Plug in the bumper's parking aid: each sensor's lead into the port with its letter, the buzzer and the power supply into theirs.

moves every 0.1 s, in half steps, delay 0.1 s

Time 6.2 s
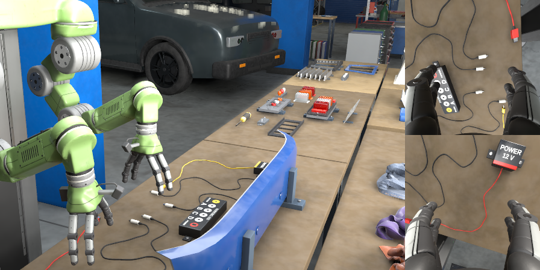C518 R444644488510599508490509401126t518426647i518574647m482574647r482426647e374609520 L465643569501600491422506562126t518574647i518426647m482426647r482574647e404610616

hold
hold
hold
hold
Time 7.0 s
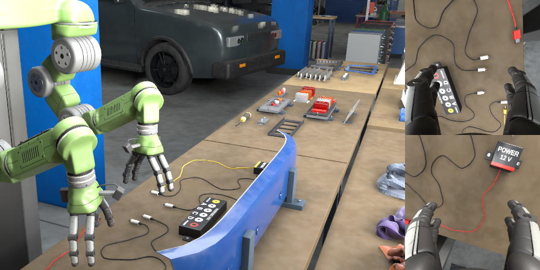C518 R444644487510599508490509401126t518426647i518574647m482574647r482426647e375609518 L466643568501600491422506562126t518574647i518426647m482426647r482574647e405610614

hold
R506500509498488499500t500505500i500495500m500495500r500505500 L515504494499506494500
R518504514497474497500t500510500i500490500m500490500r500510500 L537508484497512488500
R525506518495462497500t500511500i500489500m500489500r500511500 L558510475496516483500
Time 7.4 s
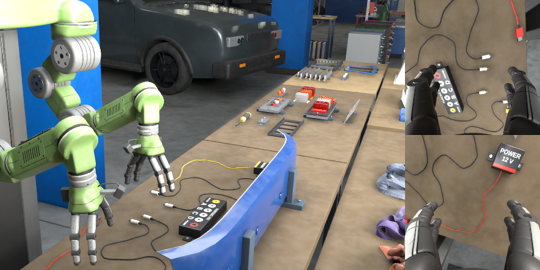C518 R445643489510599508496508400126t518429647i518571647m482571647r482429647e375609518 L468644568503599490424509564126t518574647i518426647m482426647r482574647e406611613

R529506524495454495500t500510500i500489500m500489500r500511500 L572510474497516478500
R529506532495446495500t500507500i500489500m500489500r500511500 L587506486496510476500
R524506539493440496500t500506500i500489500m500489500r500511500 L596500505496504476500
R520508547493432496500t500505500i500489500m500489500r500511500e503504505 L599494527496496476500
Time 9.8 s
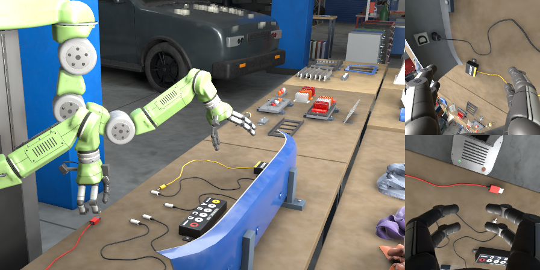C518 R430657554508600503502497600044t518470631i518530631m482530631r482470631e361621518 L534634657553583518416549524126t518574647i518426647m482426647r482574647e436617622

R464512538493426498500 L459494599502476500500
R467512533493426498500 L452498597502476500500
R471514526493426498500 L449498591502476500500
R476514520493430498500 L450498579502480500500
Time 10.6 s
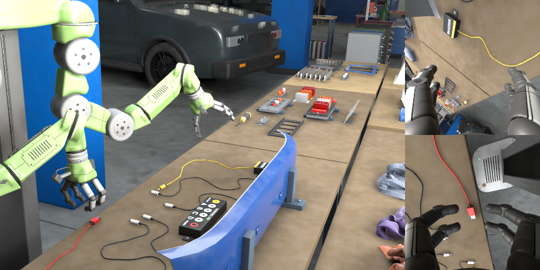C518 R420662565510600500419508558044t518470631i518530631m482530631r482470631e361627516 L517633691547582532413550501126t518574647i518426647m482426647r482574647e432618631

R496506501496468499500
R498502499498482500500
hold
R498500499500500500500
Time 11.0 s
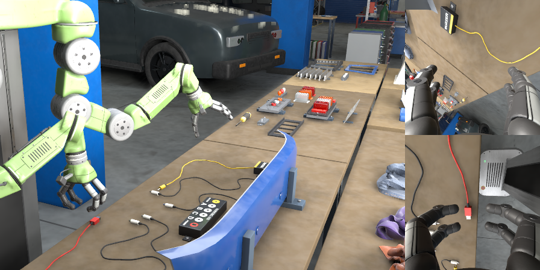C518 R419664566510599500407509536044t518470631i518530631m482530631r482470631e362629516 L515633693546582534413549499126t518574647i518426647m482426647r482574647e432618631

hold
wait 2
L497496497
R497498497 L495496497
L495496497
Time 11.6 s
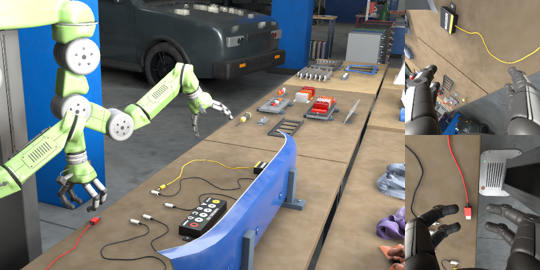C518 R419664566510599500407510536044t518470631i518530631m482530631r482470631e362629516 L515633693546582534413549499126t518574647i518426647m482426647r482574647e432618631

hold
hold
R498500499
R503512497500500502500t500505500i500495500m500495500r500505500
R513534495500500508500t500508497i500490496m500490496r500510496
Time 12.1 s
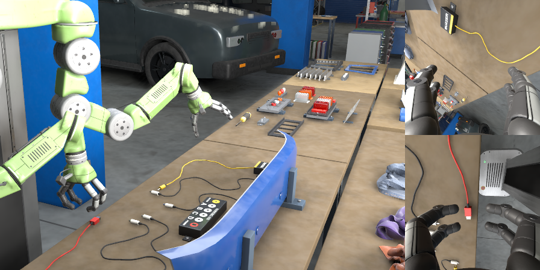C518 R419664566510599500407510536044t518470631i518530631m482530631r482470631e361629515 L515633693546582534413549499126t518574647i518426647m482426647r482574647e432618631

R519550495501500512500t500503500i500498500m500498500r500502500
R517558496501500512500t500502499i500495499m500495499r500505499
R510554498500500510500t500509496i500484493m500484493r500516493
R503540497t500499500i500498500m500498500r500501500
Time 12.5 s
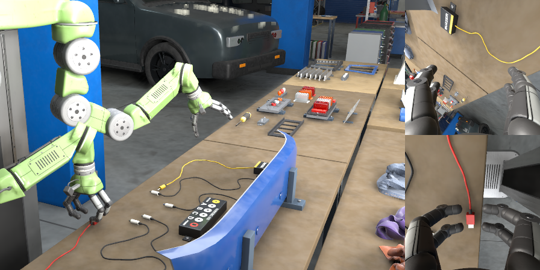C518 R422673565502600500407502536033t518476630i518524630m482524630r482476629e363631518 L515633693546582534413549499126t518574647i518426647m482426647r482574647e432618631

R499524496i500505502m500505502r500495502
Rt500494503m500511505r500489505
Rm500507503r500494503
R496504499t500498502i500505502m500505502r500496502
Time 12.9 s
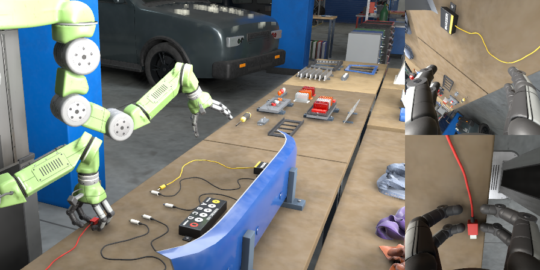C518 R423679565500600500407500536029t518477629i518521629m482522629r482478629e364633519 L515633693546582534413549499126t518574647i518426647m482426647r482574647e432618631

Rt500498502i500504502m500504502r500496502
Rt500498502m500505502
R495502497500498500500m500504503r500496503
R493500496t500505501i500497501m500497501r500503501
Ri500496501r500504501
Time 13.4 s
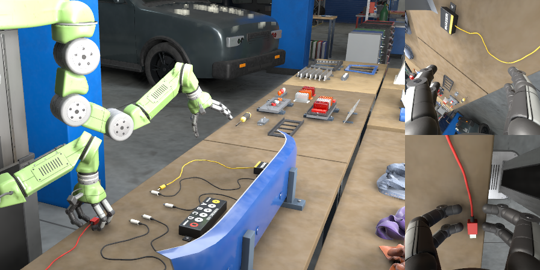C518 R423678565500600500407500536032t518476630i518524630m482525630r482475630e364633518 L515633693546582534413549499126t518574647i518426647m482426647r482574647e432618631

Ri500495500m500495500r500505500
R498502499t500503500i500495500m500495500r500505500
Ri500495500m500495500r500505500
Ri500495500m500495500r500505500
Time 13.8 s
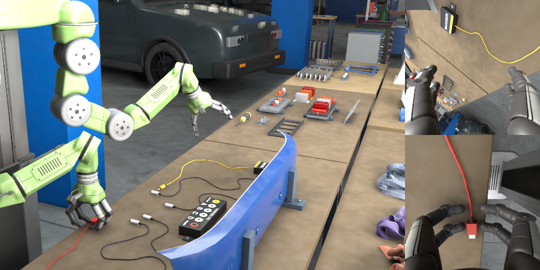C518 R423678565500600500407500536023t518481631i518520630m482520630r482479631e363633518 L515633693546582534413549499126t518574647i518426647m482426647r482574647e432618631

Rt500502500i500495500m500495500r500505500
Rt500503500i500495500m500495500r500505500
Rt500503500i500495500m500498500r500502500
Rt500503500i500495500m500501500r500499500
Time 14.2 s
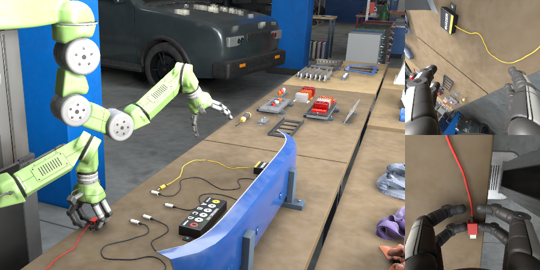C518 R423678565500600500407500536015t518483630i518514630m482516630r482484631e363633518 L515633693546582534413549499126t518574647i518426647m482426647r482574647e432618631

Rt500504500i500495500
Rt500504500i500495500
Rt500504500i500495500
Rt500504500i500496500
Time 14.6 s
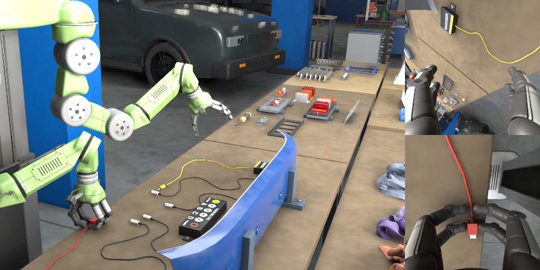C518 R423678565500600500407500536005t518488630i518509630m482516630r482484630e363633518 L515633693546582534413549499126t518574647i518426647m482426647r482574647e432618631

Ri500495500
Rt500503500
Rt500504500i500495500
Rt500501500i500499500
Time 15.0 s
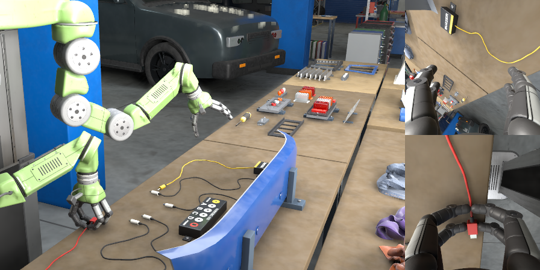C518 R423678565500600500407500536000t518490631i518506631m482516630r482483631e363633518 L515633693546582534413549499126t518574647i518426647m482426647r482574647e432618631

Rt500508493i500486490m500486492r500515492
Rt500517486i500474477m500473481r500527481
Rt500523479i500467466m500467471r500534471
Rt500522482i500468469m500468473r500533472
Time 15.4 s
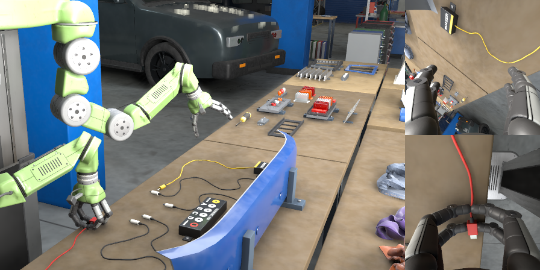C518 R423679565500600500407500536000t518492629i518504629m482514629r482485630e363633518 L515633693546582534413549499126t518574647i518426647m482426647r482574647e432618631

Ri500470471
Rm500467473
Rr500534472
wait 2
R500484498
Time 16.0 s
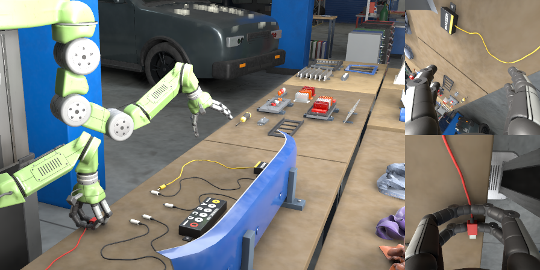C518 R423678565500600500407500536000t519494628i518503628m482514629r482485630e363633518 L515633693546582534413549499126t518574647i518426647m482426647r482574647e432618631

R503468497502504501500t500521483
R507464494510518508500
R510468491517530512500i500469470
R516468490523538517500
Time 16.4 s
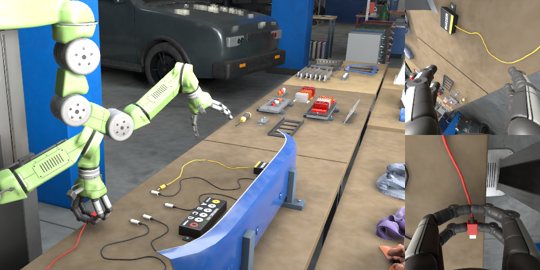C518 R424673564497600505410495543000t519494629i518503629m482514629r482485630e364631519 L515633693546582534413549499126t518574647i518426647m482426647r482574647e432618631

R520468489527544518500
R526468487527546518500
R529470484528548520500
R535472483526546520500
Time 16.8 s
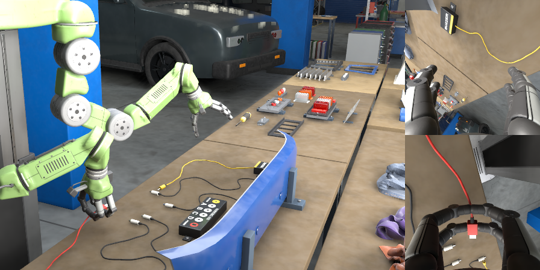C518 R429666563489596527430473566000t519494629i518503629m482514629r482485630e365627521 L515633693546582534413549499126t518574647i518426647m482426647r482574647e432618631

R537474483526546520500
R541474482526546522500
R543476481527546524500
R545478483527544526500
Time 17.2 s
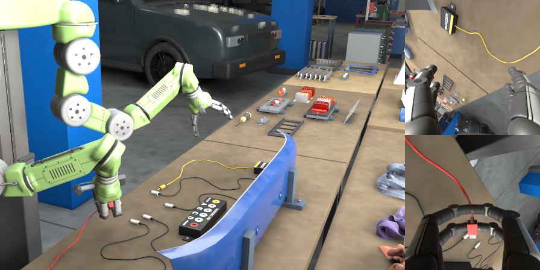C518 R437660560486586549462450578000t519494629i518503629m482514629r482485630e370623522 L515633693546582534413549499126t518574647i518426647m482426647r482574647e432618631

R549480482525544527500
R551482481524542531500
R553484481525540533500
R555486480525538533500
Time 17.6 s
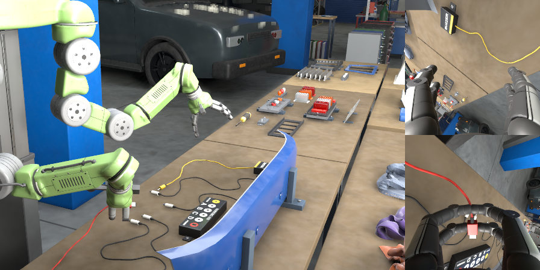C518 R448656557487572568500431572000t519494629i518503629m482514629r482485630e379620521 L515633693546582534413549499126t518574647i518426647m482426647r482574647e432618631

R553488482525538535500
R554490484526538537500
R554490484524536537500
R556492486524534537500
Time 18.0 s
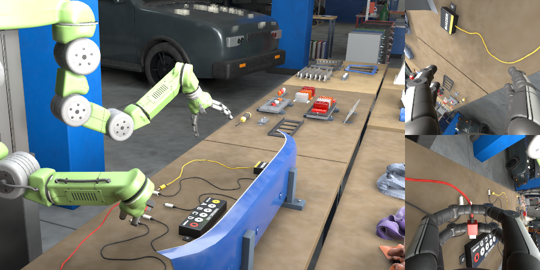C518 R461653553491554583538424554000t519494629i518503629m482514629r482485630e390617517 L515633693546582534413549499126t518574647i518426647m482426647r482574647e432618631

R557494488524534537500
R553496489524534537500e535506483 Le500498500
R551496491524534537500 L498498499
R550498494526534539500
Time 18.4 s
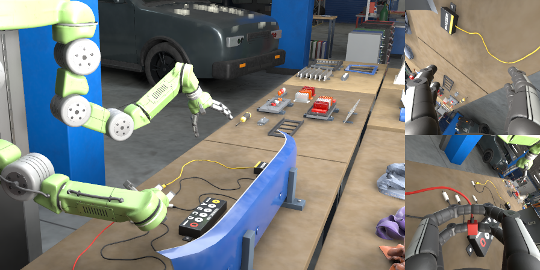C518 R472652551498539592565431531000t519494629i518503629m482514629r482485630e399616513 L515633693546582534413549499126t518574647i518426647m482426647r482574647e431618631

R550498496526534539500
R547502499524534539500
R546502501524532539500
R542504504527532541500
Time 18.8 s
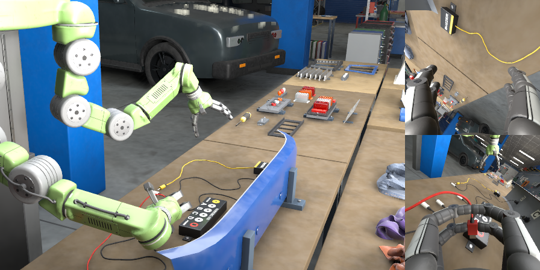C518 R485651551514521597589454497000t519494629i518503629m482514629r482485630e405617511 L515633693546582534413549499126t518574647i518426647m482426647r482574647e431618631

R539504509527532541500
R533506510526530539500
R530504511523528535500
R527506516519522528500
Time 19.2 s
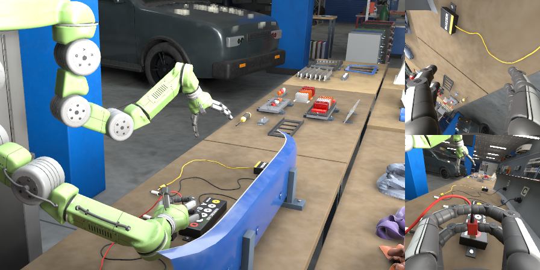C518 R494652552530508595595485471000t519494629i518503629m482514629r482485630e406618511 L515633693546582534413549499126t518574647i518426647m482426647r482574647e431618631

R526508522516516521500
R525510527509510510500
R521508526
R509506518
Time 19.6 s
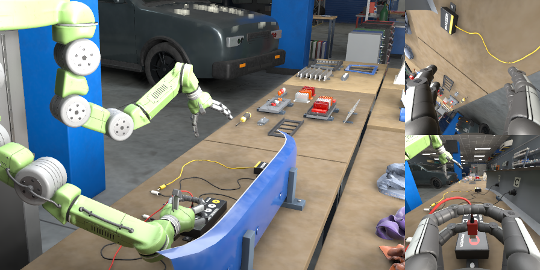C518 R501653557539504592592500461000t519494629i518503629m482514629r482485630e407619513 L515633693546582534413549499126t518574647i518426647m482426647r482574647e431618631

hold
hold
hold
hold
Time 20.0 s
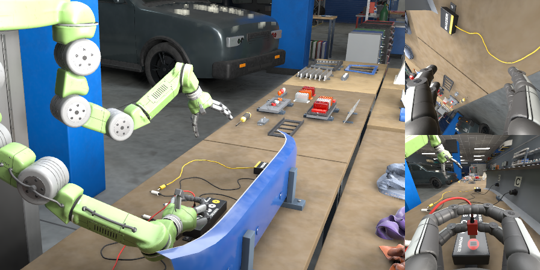C518 R502654559539504592592500461000t519494629i518503629m482514629r482485630e408619514 L515633693546582534413549499126t518574647i518426647m482426647r482574647e431618631

hold
R498500499
R498502499
R498506499
R498506499500500502500
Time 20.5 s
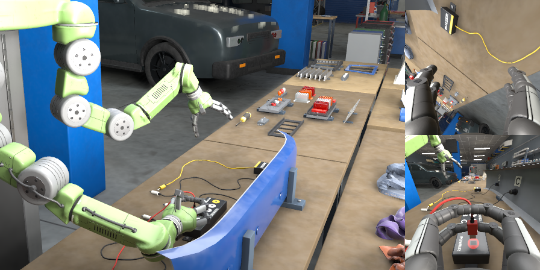C518 R502655559539504592592500461000t519494629i518503629m482514629r482485630e408619514 L515633693546582534413549499126t518574647i518426647m482426647r482574647e431618631

R498506499
R500506498
R500508498
R498508499498502500500
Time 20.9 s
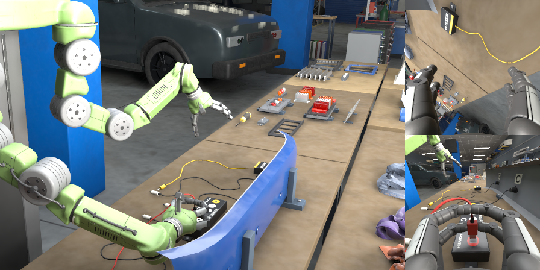C518 R502656558539505592592501461000t519494629i518503629m482514629r482485630e409619514 L515633693546582534413549499126t518574647i518426647m482426647r482574647e431618631

R496510499
R496510499
R498510499
R498510499
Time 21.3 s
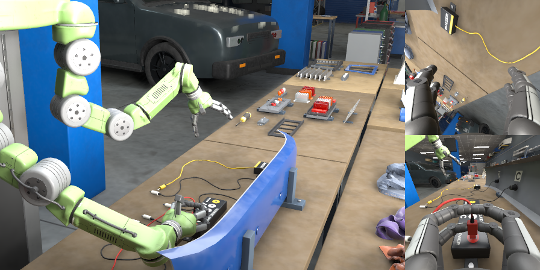C518 R502659558540505592592501460000t519494629i518503629m482514629r482485630e409620514 L515633693546582534413549499126t518574647i518426647m482426647r482574647e431618631

R498512499
R496516499500500500500
R496518499
R498518499m500467472
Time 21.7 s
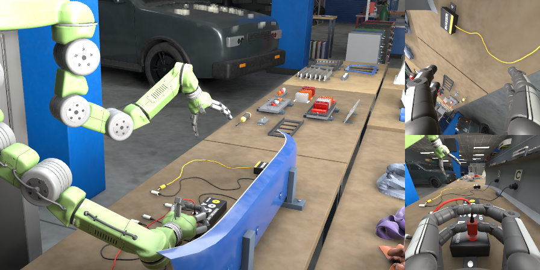C518 R502660558540505591592500460000t519494629i518503629m482514629r482485630e410620514 L515633693546582534413549499126t518574647i518426647m482426647r482574647e431618631

R496520499e514494497
R496522499e514494497
R494526500e512500497
R494530500e510506500
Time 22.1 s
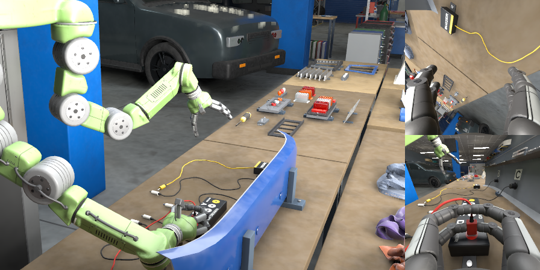C518 R502661558540505591591500460000t519494629i518503629m482513629r482485629e412618513 L514633693546582534413549499126t518574647i518426647m482426647r482574647e431617631

R494530500e510508498 Le500500502
R501500498500500500500m500468473 L501500498
hold
Rr500534472
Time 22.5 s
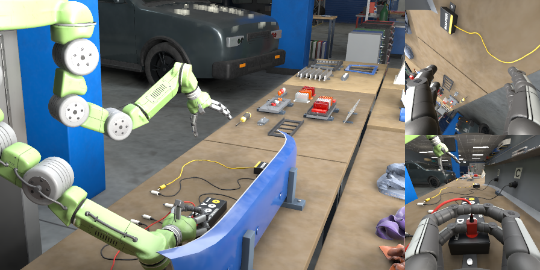C518 R502662558541505591591500459000t519494629i518503629m482513629r482485629e412619513 L514633693546582534413549499126t518574647i518426647m482426647r482574647e431618631

hold
hold
hold
R500500498500500500500
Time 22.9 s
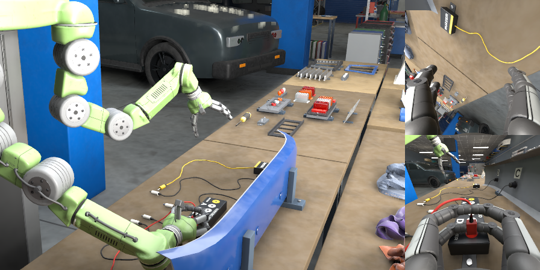C518 R502662558541505591591500459000t519494629i518503629m482512629r482485629e412619513 L515633693546582534413549499126t518574647i518426647m482426647r482574647e431618631

hold
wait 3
Rt500515487i500475478m500474479r500529479
Rt500499498i500497494m500491493r500512493
Rt500485502i500518501m500509500r500494500
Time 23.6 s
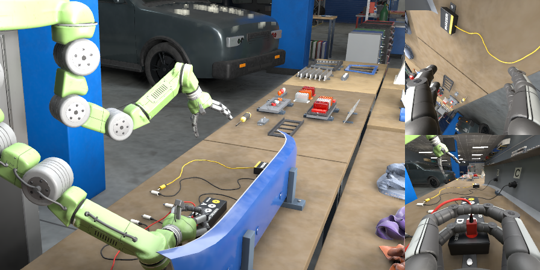C518 R502662558541505591591500459000t519494629i518503629m482512629r482485629e411619513 L515633693546582534413549499126t518574647i518426647m482426647r482574647e431618631

Rt500483502i500523502m500513501r500490501
Rt499482502i500523502m500515502r500490501
Rt499492501i500511502m500509502r500492502
Rt500498500m500503500r500498500
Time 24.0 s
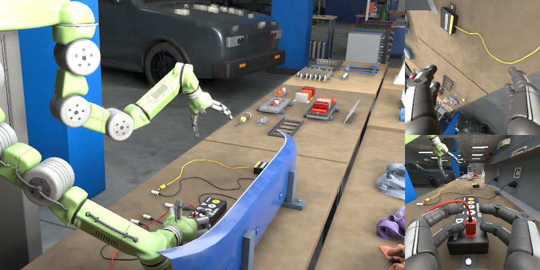C518 R503662558541505591591500459030t519476631i518522630m482523630r482477630e412619513 L515633693546582534413549499126t518574647i518426647m482426647r482574647e431618631

Ri500499500m500499500
Rt500501500i500499500r500501500
Rt500501500r500501500
hold
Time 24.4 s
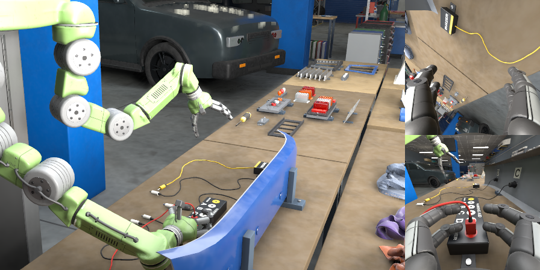C518 R503662558541505591591500459035t519474631i518525631m482525630r482474630e412619513 L515633693546582534413549499126t518574647i518426647m482426647r482574647e431618631

hold
R490496484t500504500i500496500m500496500r500504500
R482492469i500495500m500495500r500505500
R474488461501508498500t500504500i500495500r500505500
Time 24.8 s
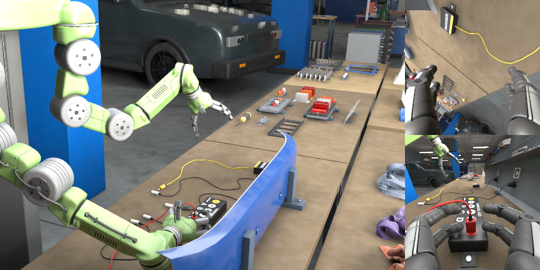C518 R502662556541505591591501459031t519477631i518523631m482523630r482477630e411619513 L515633693546582534413549499126t518574647i518426647m482426647r482574647e431618631

R469484460501518498500t500500499i500497499m500497499r500503499
R463478460503528497500t500508496i500486493m500486493r500514493
R456470457503536497500t500499500i500499500m500499500r500501500
R448462455503542495500t500506498i500489496m500490496r500510496
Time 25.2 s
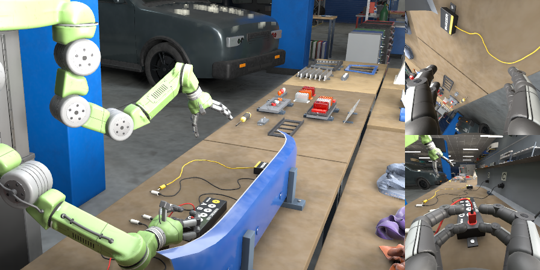C518 R496658547554504584584500446016t518482628i518514627m482514627r482486627e398622513 L515633693546582534413549499126t518574647i518426647m482426647r482574647e431618631

R444456456503546495500t500497503i500506504m500506504r500494504
R445454460503548497500t500499501
R446454466505546497500t500497502m500507503r500493503
R448452472505540497500i500504501
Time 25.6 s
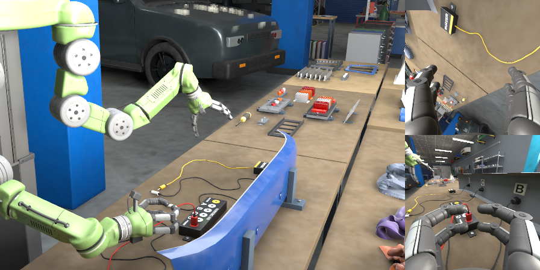C518 R485649538579502561561499421020t518481630i518517630m482517630r482483630e370620521 L515633693546582534413549499126t518574647i518426647m482426647r482574647e431618631

R451452475503532497500
R456456480501522498500e427488522 Le500498500
R464466486501514498500e447498518
R477480491e471500509
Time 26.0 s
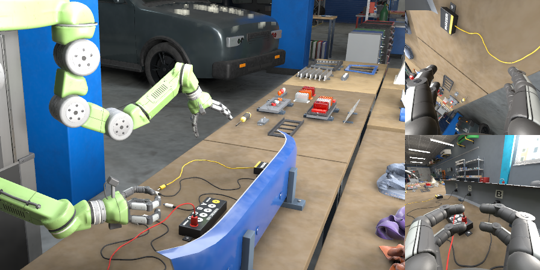C518 R476640533590501544544500410024t518480631i518520631m482519631r482481631e351615527 L515633693546582534413549499126t518574647i518426647m482426647r482574647e431617631

R491492496501502498500e493500504
Re500502500
hold
hold
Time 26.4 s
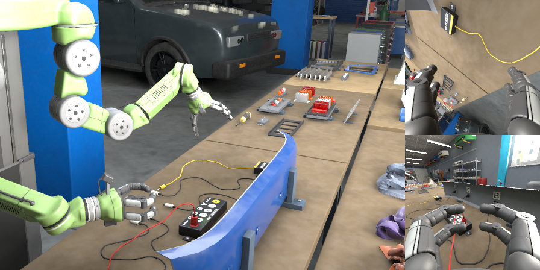C518 R474638532591500542542500409024t518480631i518520631m482519631r482481631e347615528 L515633693546582534413549499126t518574647i518426647m482426647r482574647e431617631

hold
R500502500500502500500
R505506503499506502500e495510495 Le500498500
R509508504499510504500
R511512503499512504500
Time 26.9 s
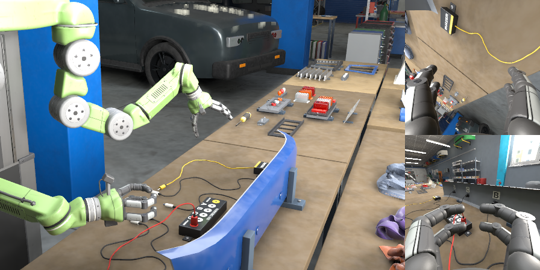C518 R475639533591500541541500409024t518480631i518520631m482519631r482481631e347616528 L515633693546582534413549499126t518574647i518426647m482426647r482574647e431617631

R511514503497516505500
R509516504497518505500
R507518502495520505500
R504516501495524505500
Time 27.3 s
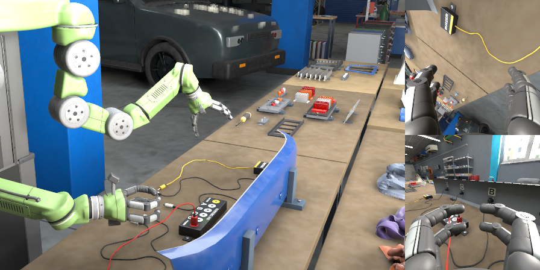C518 R478642534595504531531500405024t518480631i518520631m482519631r482481631e345617525 L515633693546582534413549499126t518574647i518426647m482426647r482574647e431617631

R500512500495526505500
R496508499495528505500
R490506494497528503500
R484502492496528501500e489530466
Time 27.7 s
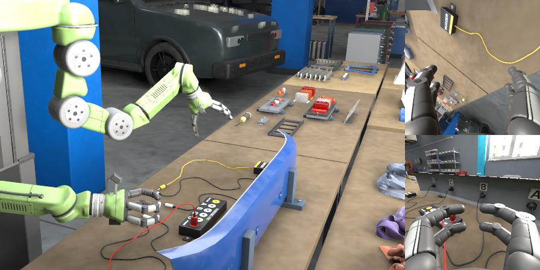C518 R478645533599509513513497401024t518480631i518520631m482519631r482481631e342622520 L515633693546582534413549499126t518574647i518426647m482426647r482574647e431617631

R479498491498528500500e496508466
R473492490500530498500
R468496489501528498500
R468492487501526498500
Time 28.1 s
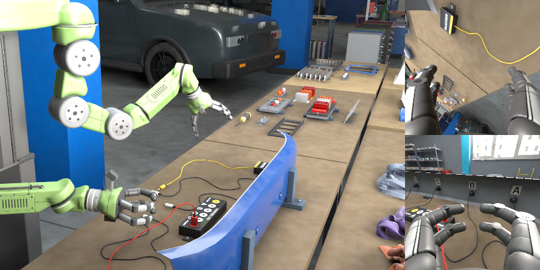C518 R474645531599509492493495400024t518480631i518520631m482519631r482481631e340627513 L515634693546582534413549499126t518574647i518426647m482426647r482574647e431617631

R468494487504522499500
R468494487504520499500
R470496489504518499500
R475496492504514499500
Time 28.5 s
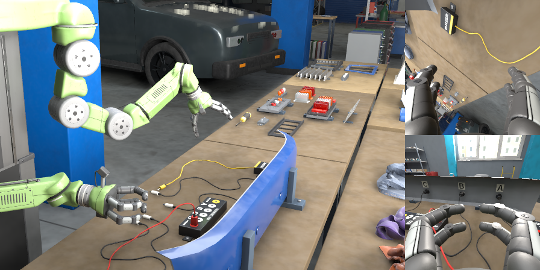C518 R468643529597508476477497403024t518480631i518520631m482519631r482481631e340627506 L515633693546582534413549499126t518574647i518426647m482426647r482574647e431617631

R480498495504510499500
R487498497502506500500
R493500498
R498500499500502500500
